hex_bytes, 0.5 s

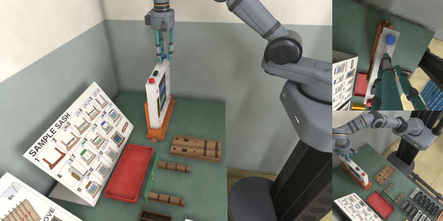R -22 379 847, 0 100 0, 68 0 74, 37. Base. Camera 1468, -2 64 77, 100 3 0

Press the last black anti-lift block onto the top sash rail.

80280685C800800800C84800800800
